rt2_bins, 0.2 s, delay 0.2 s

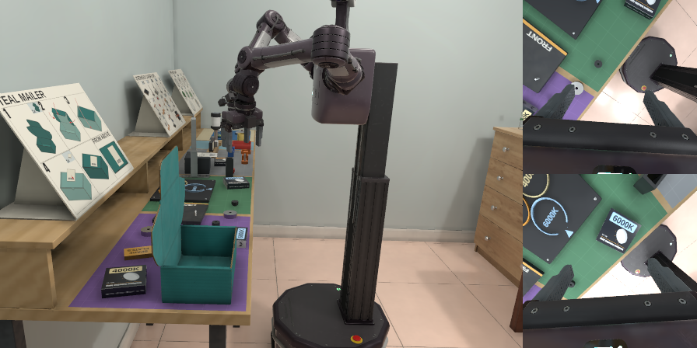R 437 34 189, -1 0 -100, -67 -74 0, 110. L 399 256 222, 0 -20 -98, -84 -53 10, 102. Base. Camera 370 1581 504, -2 -96 -28, -100 1 3

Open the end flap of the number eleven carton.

0 128 120 101 127 127 90 0 140 97 146 99 114 101 19 128 128 128
